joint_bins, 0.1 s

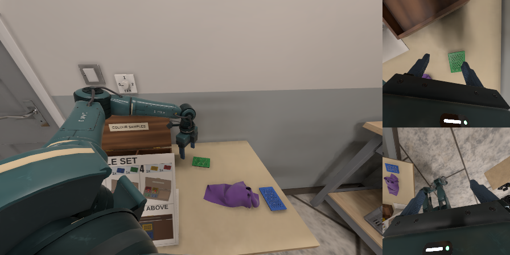R joints 168 70 -135 102 -61 115 -131, 332 -400 415, 0 0 -100, -34 -94 0, 110. L joints 104 67 -117 101 -88 74 -50, 441 367 111, 1 -1 -100, 99 13 1, 78. Torso joints 361. Base. Head 40 33. Camera 98 57 549, 64 54 -55, 64 -77 0

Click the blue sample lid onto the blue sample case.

128 128 128 128 128 128 128 255 125 119 130 128 128 126 129 181 128 128 128 128 128 128
